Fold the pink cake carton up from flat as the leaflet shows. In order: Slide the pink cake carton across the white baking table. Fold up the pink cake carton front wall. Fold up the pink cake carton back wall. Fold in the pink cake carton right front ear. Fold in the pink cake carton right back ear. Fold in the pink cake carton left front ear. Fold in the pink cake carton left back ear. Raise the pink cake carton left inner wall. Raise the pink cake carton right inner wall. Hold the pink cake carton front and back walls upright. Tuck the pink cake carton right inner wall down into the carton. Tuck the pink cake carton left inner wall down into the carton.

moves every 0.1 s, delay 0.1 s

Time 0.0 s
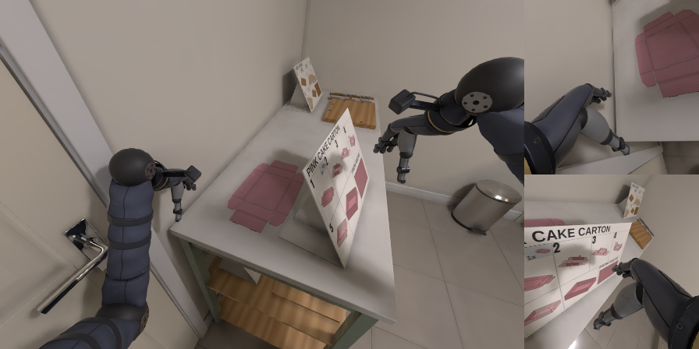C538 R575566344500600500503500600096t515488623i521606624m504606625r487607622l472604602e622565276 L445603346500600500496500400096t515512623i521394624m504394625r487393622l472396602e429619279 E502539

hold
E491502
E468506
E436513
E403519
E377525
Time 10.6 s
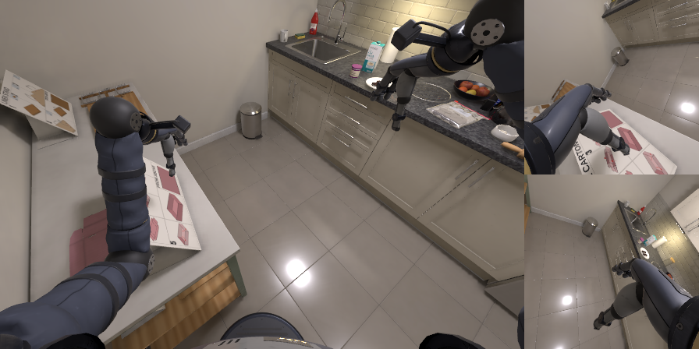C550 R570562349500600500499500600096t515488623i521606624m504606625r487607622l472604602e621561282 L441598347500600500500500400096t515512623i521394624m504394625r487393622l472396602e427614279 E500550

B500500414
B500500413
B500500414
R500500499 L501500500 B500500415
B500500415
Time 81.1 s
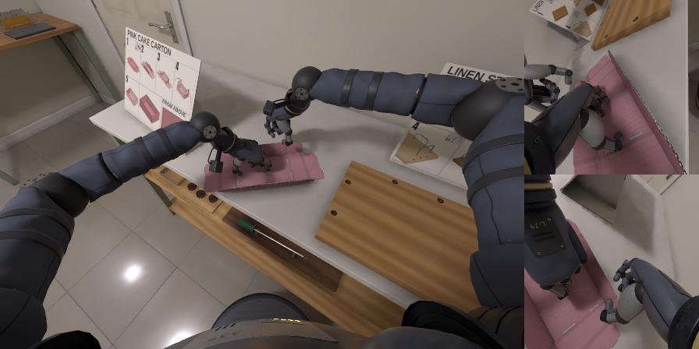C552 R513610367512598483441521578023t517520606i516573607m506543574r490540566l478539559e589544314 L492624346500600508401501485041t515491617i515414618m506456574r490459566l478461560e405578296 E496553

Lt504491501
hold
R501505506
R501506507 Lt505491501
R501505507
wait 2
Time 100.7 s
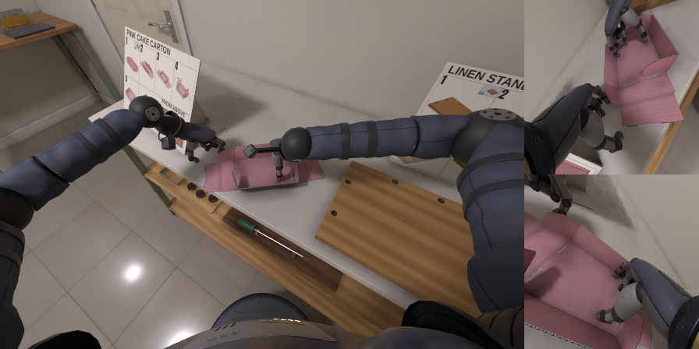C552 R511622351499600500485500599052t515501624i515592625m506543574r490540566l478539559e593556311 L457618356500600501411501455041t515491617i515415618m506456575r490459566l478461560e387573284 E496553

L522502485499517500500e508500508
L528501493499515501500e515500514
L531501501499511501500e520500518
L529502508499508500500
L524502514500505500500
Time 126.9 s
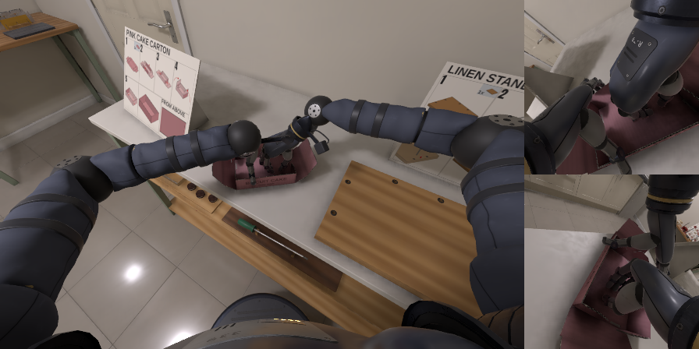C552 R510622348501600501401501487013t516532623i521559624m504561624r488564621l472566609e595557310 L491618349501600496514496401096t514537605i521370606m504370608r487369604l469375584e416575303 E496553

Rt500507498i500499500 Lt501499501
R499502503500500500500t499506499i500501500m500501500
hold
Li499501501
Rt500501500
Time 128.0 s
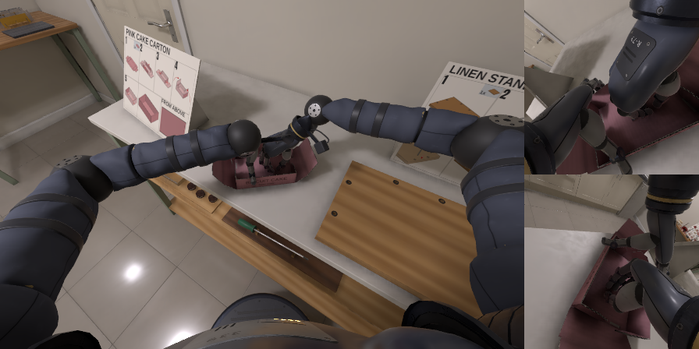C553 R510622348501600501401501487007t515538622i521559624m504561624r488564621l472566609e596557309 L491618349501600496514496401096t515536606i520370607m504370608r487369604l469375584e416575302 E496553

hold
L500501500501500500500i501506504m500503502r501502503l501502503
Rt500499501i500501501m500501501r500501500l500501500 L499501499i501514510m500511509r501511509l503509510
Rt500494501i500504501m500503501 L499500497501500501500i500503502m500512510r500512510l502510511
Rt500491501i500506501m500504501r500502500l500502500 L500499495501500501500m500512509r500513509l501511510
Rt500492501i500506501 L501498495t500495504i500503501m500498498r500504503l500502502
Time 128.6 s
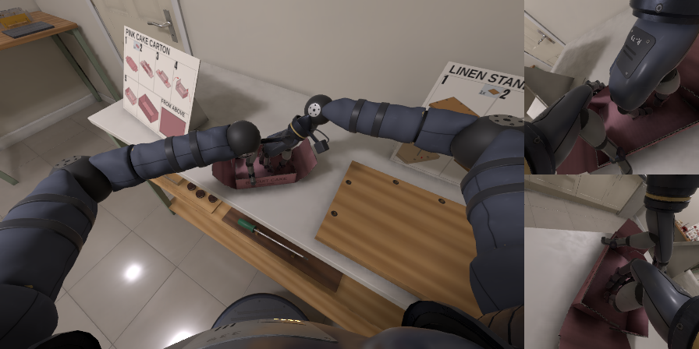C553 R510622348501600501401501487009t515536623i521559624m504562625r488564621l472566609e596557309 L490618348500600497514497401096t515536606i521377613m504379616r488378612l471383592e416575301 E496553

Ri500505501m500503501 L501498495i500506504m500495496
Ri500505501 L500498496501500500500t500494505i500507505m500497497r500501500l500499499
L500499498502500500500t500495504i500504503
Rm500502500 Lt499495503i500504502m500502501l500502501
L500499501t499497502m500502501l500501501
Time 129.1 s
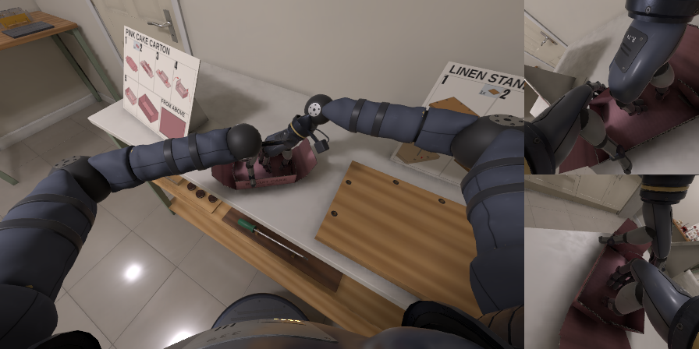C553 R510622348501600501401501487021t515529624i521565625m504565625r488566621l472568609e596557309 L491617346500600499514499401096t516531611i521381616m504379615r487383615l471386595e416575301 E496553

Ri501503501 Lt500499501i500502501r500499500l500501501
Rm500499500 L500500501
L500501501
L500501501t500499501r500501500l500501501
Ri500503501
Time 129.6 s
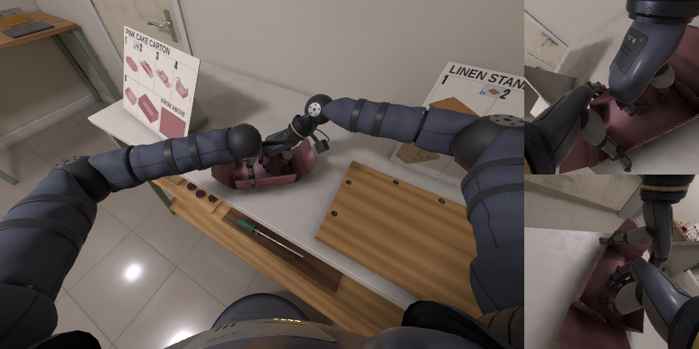C553 R510622348501600501401501487022t515528624i521565625m504566625r488566621l472568609e596557309 L491617347500600499514499401096t515530612i521383617m504381616r487382615l471388596e416575301 E496553

Lt500498501i500502501m500501501
Lt500498501i500503502m500502502r500499500l500502501
Lt500497502i500504503m500503502
Lt500497502i500506503m500503502l500502501
L500500499t500495502i500507503m500504502r500501501l500502502
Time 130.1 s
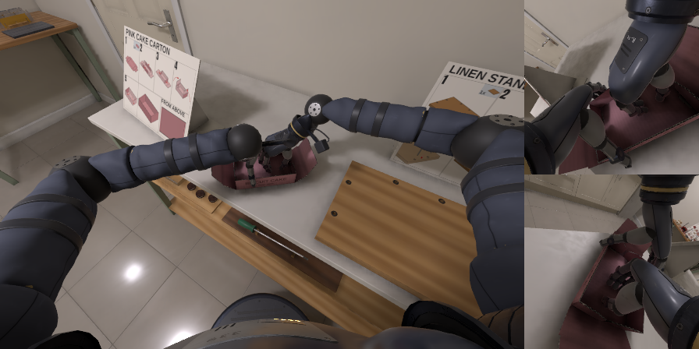C553 R510622348501600501401501487022t515528624i521565626m504565625r488566621l472568609e596557309 L491617347500600500514500401096t515526615i521384618m504383618r487382615l472390598e416575301 E496553

L501500497t500494502i500508503m500504502r500502501l500503502
L501500496t500494503i500508504m500504502
L501499497t499495503i500510505m500504502r500502501l500502501
R500502500 Lt499494503i501512505m500505502l500501501
L501500500t498491503i501514505m500505502r500502501l500502502
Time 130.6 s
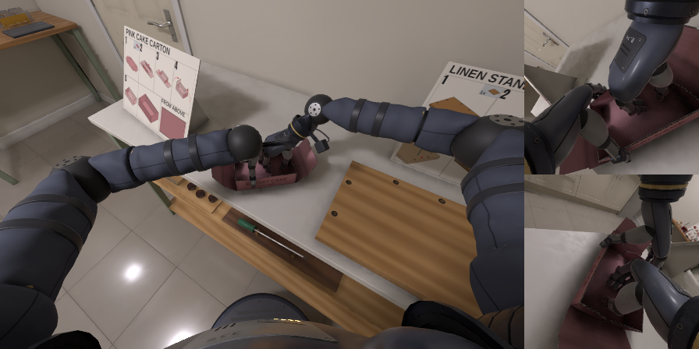C553 R510622348501600500401501487022t515528624i521566626m504565625r488566621l472568609e596557309 L491617346500600500515500401096t516521618i520386619m504387621r488384616l472394600e416575301 E496553

Ri499502500 Lm500505502
R500502500 L500501501t499490503i501512505m500506502r500502501
Lt499490503i500513505
Lt499494502i500512505m500506502
L500502501t499497501i500510504m500505502
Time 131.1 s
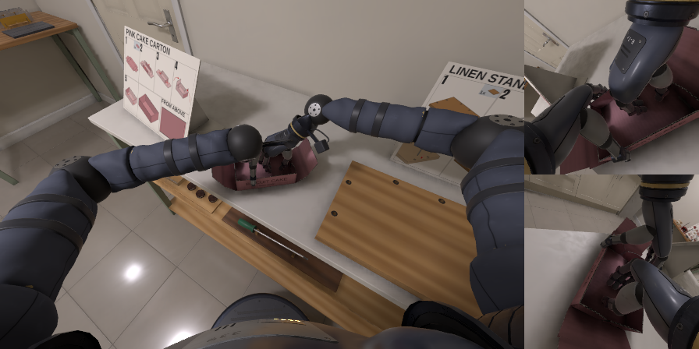C553 R510622348501600501401501487022t515528624i520566625m504565625r488566621l472568609e596557309 L491616346500600500514500401096t515520619i521385620m504387622r488387618l472396602e416575301 E496553

Lt499499500i501508503m500504501
L500502501t499500499m500502500
R500503499500499500500t500498500i501504501m500502500r500502500l500502500 Lt500500499i501506503m500501500r500499500
R500506497500498500500
R500505496499498500500 Lt499498501i500509504m500502501r500501500
R500499496i501505501 Lt499496502i500511504m500503501
R502486498 Li500509503
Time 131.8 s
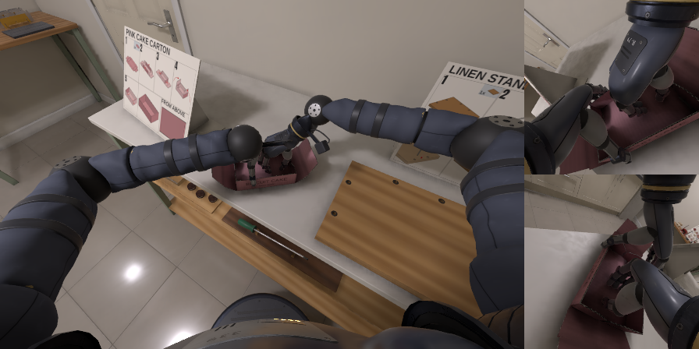C553 R510622347500600501401500485024t515527624i521566625m504567625r488568621l472569609e596558309 L491616346500600501514501401096t516522617i521385620m504387622r488386618l472396602e416575301 E496553

R503468501 Lt499497501i501507503r500499500
R505456501i500498499e508478497 Lt499498500m500501500
R506454501e506477498
R514460502500500502500e511483494 Lt499500500i500506503m500501500
R527472505499500504500e520493488 Lm500501500
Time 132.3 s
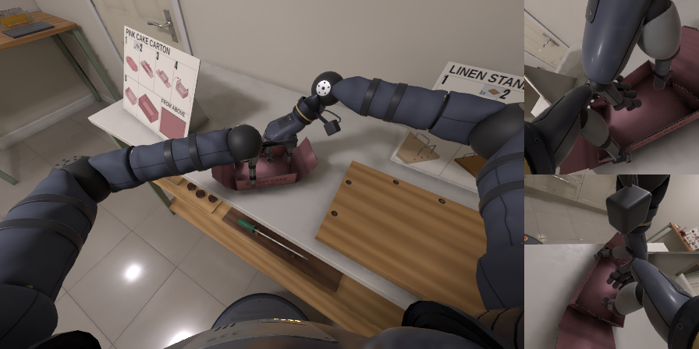C553 R512605347501600500401501485026t515527624i521568625m504567625r488568621l472569609e599549308 L491616346500600500514500401096t516521617i521385620m504387622r488386618l472396602e416575301 E496553

R539485507498500505500e524501483
R545496507498500506500e525506481 Li500507502
R546502507499500507500 Lt500500499
R546503508499500507500 Lt500501499i501506502m499500500
R541503507499500506500 Lt499499500i501507503m500501500
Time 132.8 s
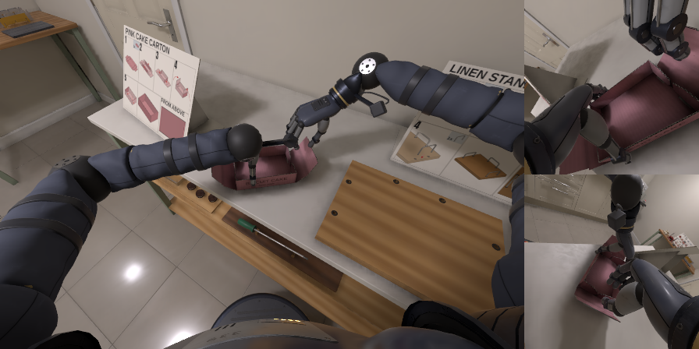C553 R532597350490600499402490485026t515527624i521568625m504567625r488568621l472569609e611549298 L491616346500600500514500401096t515523617i521386620m504387622r488386618l472396602e416574301 E496553

R531502505499500504500 Lt499495502i501509504m500503501r500501500
R518501503499500502500 Lt499489504i501512504m500505501r500502501
R507501501 Lt499488504i500514505m500506501
Lt499491503i500511504m500505501
L500501501500500500500t499494502i500510504r500502501
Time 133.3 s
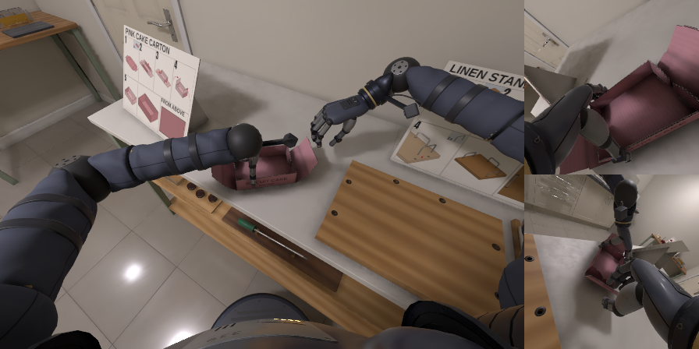C553 R546598352483599497403483485026t515527624i521568625m504567625r488568621l472569609e616553293 L491616346500600500514500401096t515520618i521387620m504388622r488387618l472396602e416574301 E496553

Lt499496501i500509504
Lt499498500i500508503m500504501
Lt499499500i500506503m500502501
Lt499499500i500505502
R499500501 Lt499500500m500501500
Lr500501500
Lt500501499i500505502m500501500
Lt499500500
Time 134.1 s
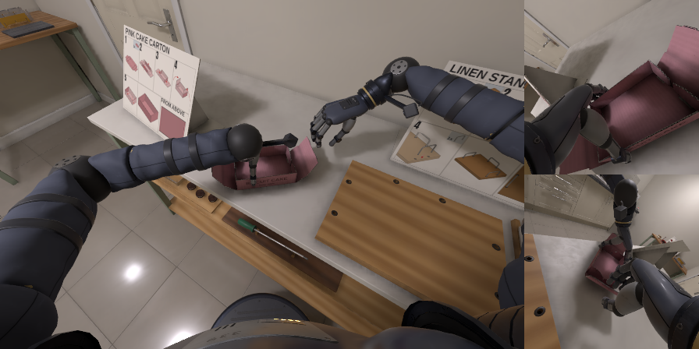C553 R545598352484599497403483485026t515527624i521568625m504567625r488568621l472569609e616553293 L491616346500600501514501401096t515522617i521386620m504387622r488388619l472396602e416574301 E496553

Lt499498501i500507503m500502501
R500503500500500501500t500503500i500497500m500496500r500497500l500496500 Lt499495502i500509504m500503501
R504517501500499505500t500504500i500496500m500495500r500496500l500495500e501507498 Lt499493503i500510504m500504501r500502501
R507532502499499508500t500504500i500496500m500495500r500496500l500495500e500515498 Lt499494502i500507503
R505540501498499509500t500503500i500496500r500497500e498521498 Lt499497501i500506502m500503501
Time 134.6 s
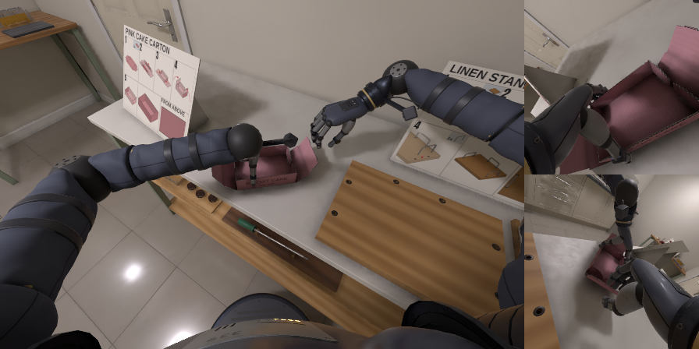C553 R546603353479598497404479484019t515530624i521565625m504563625r488565621l472565609e616556293 L491616346500600500514500401096t516522618i521386620m504388622r488388619l472396602e416575301 E496553

R498537500499500509500t500507498i499497499m500498499 Lt499498500i500505502m500502500r500501501
R485522498499500508500t500501500i500498500m500499500 Lt500499500m500501500
R475508496499500506500t501507498i500497499m500498499 Lt500499500i500504502
R473498496499500507500t501514496i500493498m500496499 Lr500502501
R476493496499500509500t502519493i499490497m500495498
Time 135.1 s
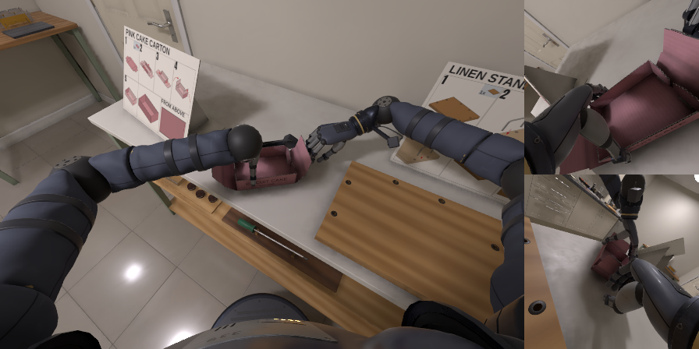C553 R539615351465593494408464485008t516536623i521560624m504560624r488562621l472564609e613565294 L491617346500600500514500401096t516522617i521385620m504387622r488388619l472396602e416575301 E496553

R479490496499500508500t501511496i499494498m500497499 Lr500503501
R481489497499500506500t499487504i500505502m500505502e497500503 Li500506503
R483490498 Lt499498501i500507503m500502501
R484493498m500507503 Li500506502
R485498497 Lt499499500
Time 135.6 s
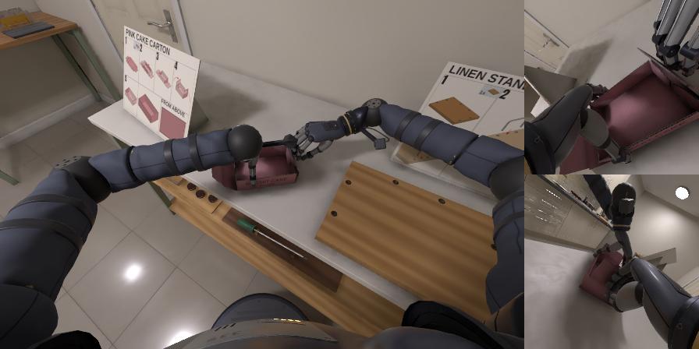C553 R529610350455589493412455485008t515537623i521559625m504560625r488562621l472564609e612566295 L491617346500600501514501401096t516522617i521385620m504387622r488388619l472396602e416575301 E496553

R487501498500500499500 Lt499500500m500501500r500502501
R492505498i500503501
R497509499500500499500m500504501 Lt500498501i500507503m500502500r500503501
R501511500 Lt500496501m500503501r500504501
R504511501 Li500507503
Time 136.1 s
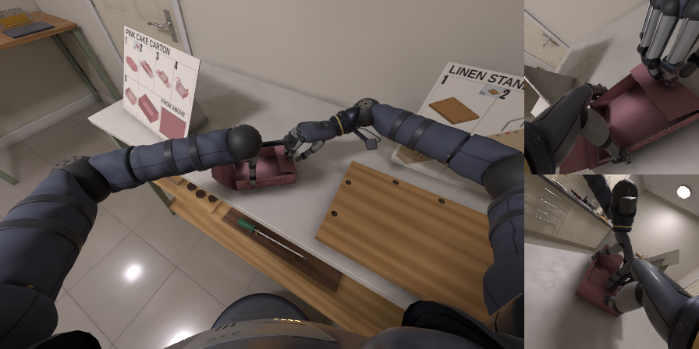C553 R524611349456590493412455485014t515533624i521561625m504561625r488562621l472564609e610566296 L491617346500600500514500401096t515522617i521386620m504388622r487388619l472396602e416575301 E496553

R504510501i500499500 Li500505502
R503510500 Lt500498500r500503501
R502510500m500499500 L500501500t500499500i500505502r500502501
R502511500i500497499m500498500 Lt499500500m500502500
R501510500 Lr500503501
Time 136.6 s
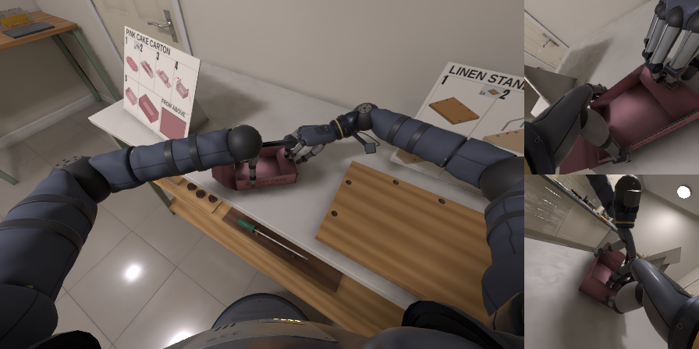C553 R525614349456589493412455485017t515532624i521564626m504565626r488563621l472564609e610569296 L491617346500600501514501401096t516521617i521385620m504387622r487388619l472396602e416575301 E496553

Ri500496499m500497500r500499500 Lt499498501i500507503r500504501
Ri500495499 Li500508503m501503501
Rm500496499r500498500
Ri500494499 Lt498497501i500505502r500503501
Rm500496499 Lr500502501
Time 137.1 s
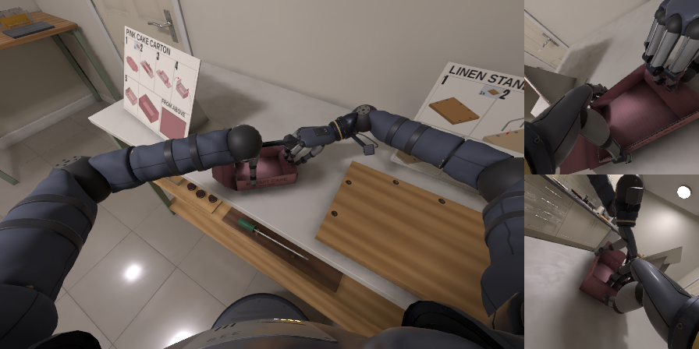C553 R525615349455589493412455485016t515532624i521563626m504564626r487563621l472564609e610569296 L491617346500600500514500401096t516522618i521387620m504388622r488389619l472396602e416575301 E496553

Rm500496499r500498500
Rm500496499
Ri500494498m500496499r500498500 Lt499498500r500503501
Lm500502500
Rm500495498
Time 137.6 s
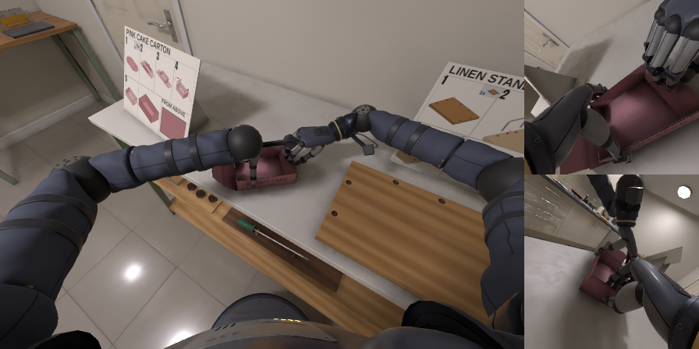C553 R525615349455589493412455485015t515532624i521562625m504562626r487562622l472564609e610569296 L491617346500600500514500401096t516521617i521386620m505388622r488388619l472396602e416575302 E496553

Li500507503m500503501
Lt497496501i500508503m500504501r500504501
Rm500496499 Lt496495502
R503505501500500498500r501498500 Lt497497502i500506503m500503501r500503501
R499502500501500494500i499495499e500491503 Lt498499501i500502501m500501501r500501501
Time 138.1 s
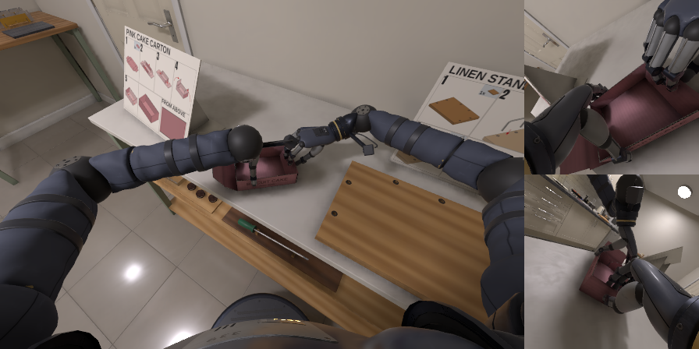C553 R525615349456589493412455485014t515532624i521561625m504562625r487562622l472564609e610569296 L491617346500600501514501401096t517521618i521386620m505388622r488389619l472396602e416575302 E496553

R494500499501501489500 Lt500500499i500499499m500499499r500499500l500499500
R492500499501501485500r500500499 Lt506502498i500498498m500497498r500497498l500498498
R493503499502500483500r499502500 Lt501502497i500497497m500496497r500496497l500496497
R494507499503500482500i500499500m501500500 Lt502504497i500496497m500495497r500495497l500496497
R495511499503500481500t500501500i500501500m501501500e488480513 Lt496511492i500490492m500490492r500491493l498482485
